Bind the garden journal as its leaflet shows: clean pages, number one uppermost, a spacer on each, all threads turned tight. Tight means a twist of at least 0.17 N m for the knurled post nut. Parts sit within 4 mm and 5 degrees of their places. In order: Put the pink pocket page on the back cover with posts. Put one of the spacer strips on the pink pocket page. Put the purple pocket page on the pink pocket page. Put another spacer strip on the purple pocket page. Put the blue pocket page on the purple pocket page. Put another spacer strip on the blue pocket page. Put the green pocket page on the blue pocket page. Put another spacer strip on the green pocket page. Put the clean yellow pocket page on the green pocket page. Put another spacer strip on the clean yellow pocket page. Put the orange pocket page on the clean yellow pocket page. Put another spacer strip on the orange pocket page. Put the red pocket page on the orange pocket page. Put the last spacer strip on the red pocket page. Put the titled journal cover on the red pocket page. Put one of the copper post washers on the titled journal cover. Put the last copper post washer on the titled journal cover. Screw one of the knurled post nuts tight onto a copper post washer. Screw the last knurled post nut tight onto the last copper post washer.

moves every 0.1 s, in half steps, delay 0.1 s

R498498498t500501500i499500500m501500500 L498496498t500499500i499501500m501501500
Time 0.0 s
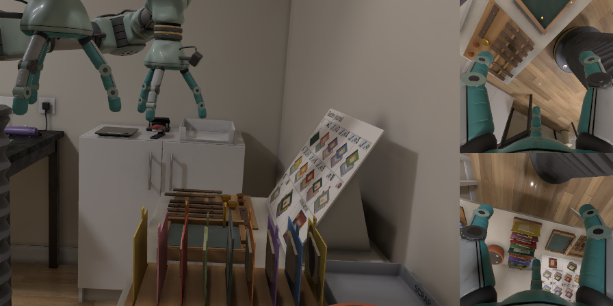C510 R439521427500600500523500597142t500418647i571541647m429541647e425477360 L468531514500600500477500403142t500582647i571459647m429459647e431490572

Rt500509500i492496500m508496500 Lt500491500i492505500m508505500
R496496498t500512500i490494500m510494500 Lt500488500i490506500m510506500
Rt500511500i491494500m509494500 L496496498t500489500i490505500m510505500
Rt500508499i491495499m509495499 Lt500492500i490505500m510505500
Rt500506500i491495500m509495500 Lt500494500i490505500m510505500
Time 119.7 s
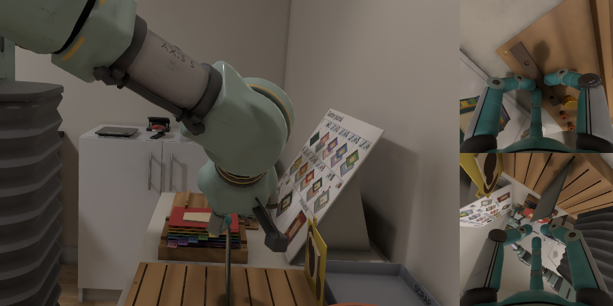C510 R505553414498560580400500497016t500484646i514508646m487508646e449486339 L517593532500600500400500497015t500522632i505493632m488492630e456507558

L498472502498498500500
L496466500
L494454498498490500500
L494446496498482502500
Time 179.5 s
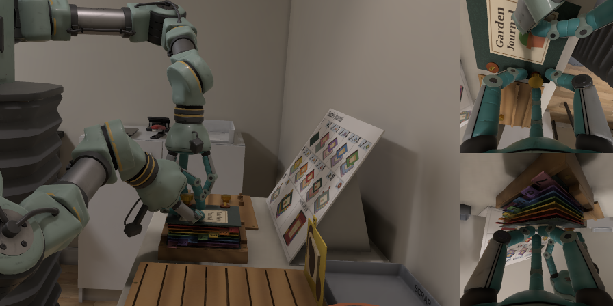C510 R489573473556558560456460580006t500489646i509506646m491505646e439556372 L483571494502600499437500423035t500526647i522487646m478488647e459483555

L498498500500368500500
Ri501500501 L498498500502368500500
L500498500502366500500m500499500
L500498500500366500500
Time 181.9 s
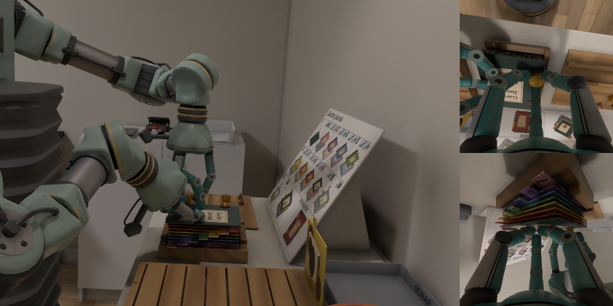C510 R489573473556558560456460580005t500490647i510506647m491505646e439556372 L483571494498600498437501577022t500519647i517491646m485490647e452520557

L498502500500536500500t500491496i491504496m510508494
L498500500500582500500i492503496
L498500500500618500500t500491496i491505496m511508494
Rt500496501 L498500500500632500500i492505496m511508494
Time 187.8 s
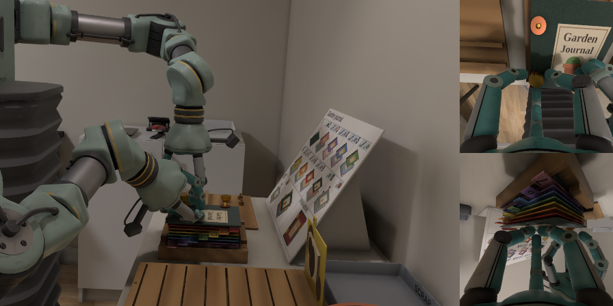C510 R489573473556558560456460580006t500489647i510506646m491505646e439556372 L483571494501600502565500424034t500525646i521488646m478487647e459490556

L500498500500368500500
L498498500500366500500
Rt500496501 L498498500502366500500
L498498500502366500500
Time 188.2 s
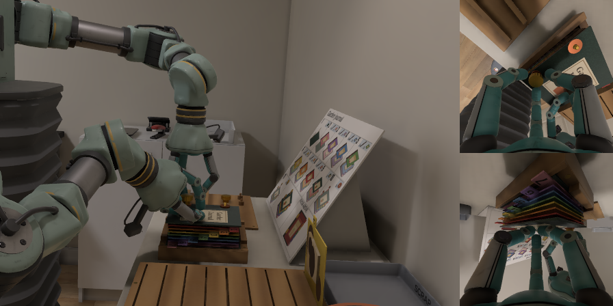C510 R489573473556558560456460580006t500489647i510505647m491505646e439556372 L483571494499600502600501493034t500525646i521488646m478487647e458498557

L500498500500368500500
L498498502500368500500
L498498502500368500500
L498498500500366500500
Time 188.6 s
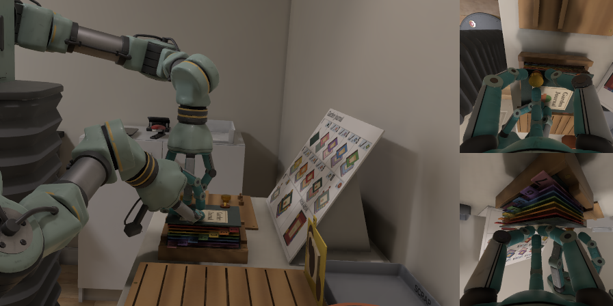C510 R489573473555558560456459580006t500489646i510505646m491505646e439556372 L483571494498600501575501567034t500525646i521488646m478487647e457505557

L498498500500366500500t500498500i498501500m502501500
L498498500500366500500t500495500i496502500m504502500
Ri502500501 L498496500502368500500
Rt500497502 L498498500500368500500t500495500i496502500m504503500
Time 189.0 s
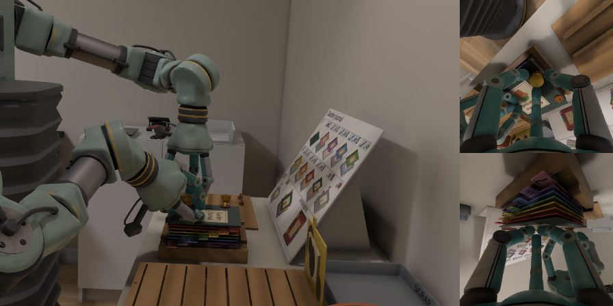C510 R489573473555558560456460580006t500489646i510505646m491505646e439556372 L483571494498600499504501600029t500522646i519489646m480489647e455512558

L498498500500370500500t500495500i496502500m504503500
L498500500500402500500t500498499i498501499m502501499
L498500500500446500500t500493496i491505495m509505495
L498500498500480500500t500487493i483509490m516510490
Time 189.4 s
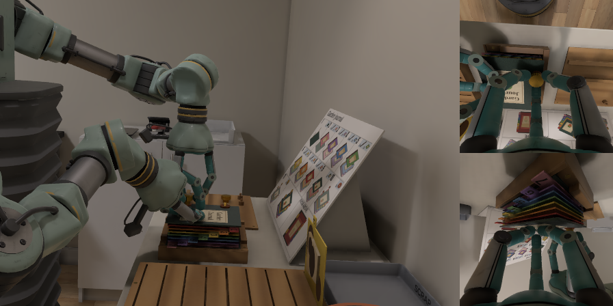C510 R489573473556558560456460580006t500489647i510505647m491505646e439556372 L483571494498600498439501580022t500519647i517491646m484490646e452519557

L498500500500498500500t500485493i481510489m518511489
L498500500500536500500t500484492i479511488m520512488
L498500500500582500500t500483491i479511487m520513487
L498500500500618500500t500484492
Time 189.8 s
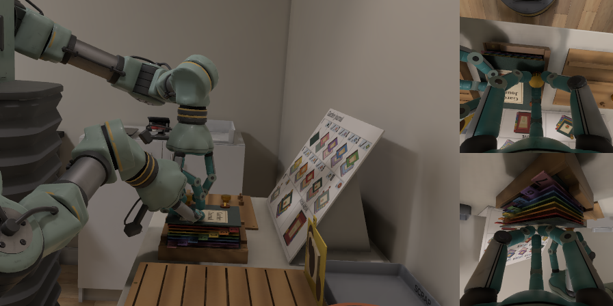C510 R489573473556558560456460580006t500489647i510505647m491505646e439556372 L483571494498600498445501583019t500517645i515491645m485491645e452520557

L498498500500632500500t500485493i482512489m519511489
Rt500497501 L498498500500636500500t500488495i487510492m515508492
Ri502500501 L498498500500636500500t500486493i484511490m518509490
L498500500500636500500t500484492i482512489m520511488
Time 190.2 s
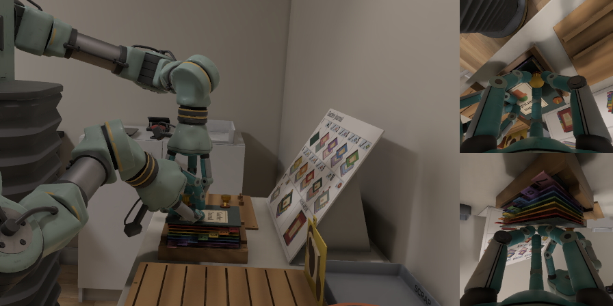C510 R489573473556558560456460580006t500489647i510506647m491505646e439556372 L483571494497600500519500598019t500518646i515491645m484492645e455512558

L498500498500636500500i481512488
L498500498500636500500
L498500498500638500500
L498498500500638500500
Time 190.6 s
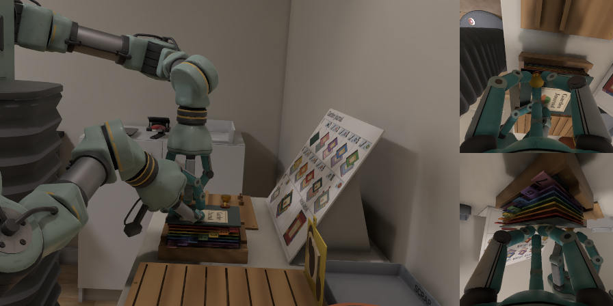C510 R489573473556558560456460580006t500489646i509506647m491505646e439556372 L483572494498600502584500554019t500518646i515491645m485492645e457504557

L498498500500638500500
L498500500500636500500
L498500498500636502500
L498500498500636502500
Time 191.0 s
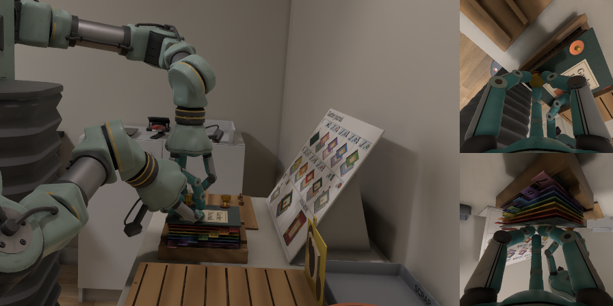C510 R489573473556558560456460580006t500489646i509506647m491505646e439556372 L483572494501600503597500475019t500518646i515491645m485492645e458497556

L498500498500636500500
L498500500498636500500
Ri502500500 L498500500498636500500
L498500500500638500500
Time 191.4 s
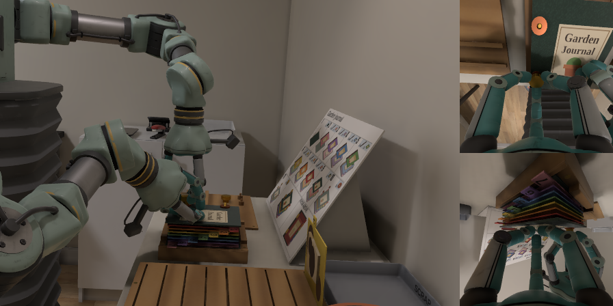C510 R489573473556558560456460580006t500489646i509506647m491505646e439556372 L483572494502600502548501412019t500517645i514491645m485492645e459491555

L498500498500638500500
L498500498500638500500i482513488
Rt500496502 L498500500500636500500
L498500500500636500500
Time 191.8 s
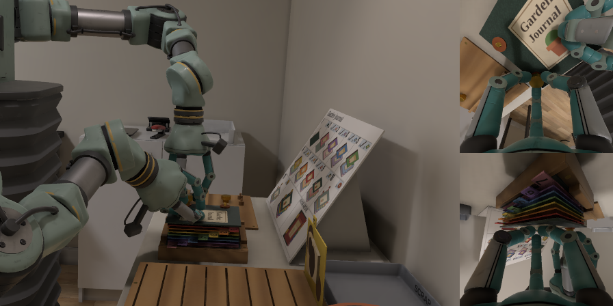C510 R489573473556558560456460580006t500489646i510506646m491505646e439556372 L483572494502600500469501405019t500517645i514491645m485491645e460485555

L498500500500636500500
L498500500500636500500
Ri502499501 L498500500500636500500
L498500500500638500500
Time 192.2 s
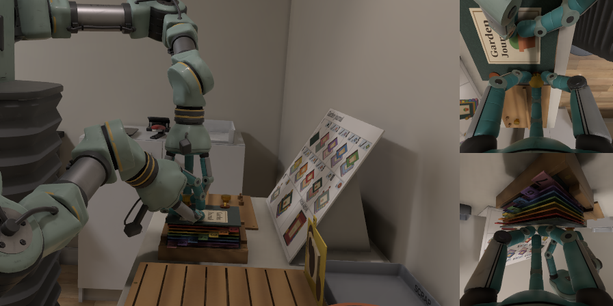C510 R489573473556558560456460580006t500489646i510506646m491505646e439556372 L483572494502600498409501458019t500517645i515491645m485492645e460480553

L498500498500638500500
L498500498500638500500
L498500500500634500500
L498500500500600500500
